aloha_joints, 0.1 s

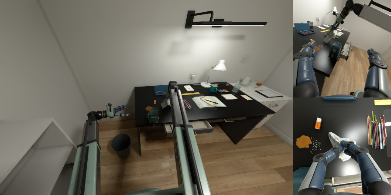R joints 11 97 271 -1 -69 79, 835 -330 925, 46 -11 -88, -2 -99 12, 0, tips 0 -4 145, 12 4 149, -12 12 145. L joints 16 83 146 86 -94 7, 641 91 973, 21 -97 -7, -94 -22 25, 126, tips 0 75 145, 12 -74 147, -12 -74 147. Torso joints 549. Camera 47 -10 1535, 80 -9 -60, -11 -99 0
[0.287, 1.451, 0.146, 1.493, -1.633, 0.127, 1.00, 0.000, 0.075, 0.145, 0.012, -0.074, 0.147, -0.012, -0.074, 0.147, 0.194, 1.691, 0.271, -0.024, -1.203, 1.375, 0.00, 0.000, -0.004, 0.145, 0.012, 0.004, 0.149, -0.012, 0.012, 0.145, 0.549]

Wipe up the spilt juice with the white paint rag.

[0.287, 1.451, 0.146, 1.492, -1.633, 0.128, 1.00, 0.000, 0.075, 0.145, 0.012, -0.074, 0.147, -0.012, -0.074, 0.147, 0.191, 1.698, 0.271, -0.020, -1.184, 1.369, 0.00, 0.000, -0.002, 0.143, 0.012, -0.004, 0.145, -0.012, 0.013, 0.146, 0.549]
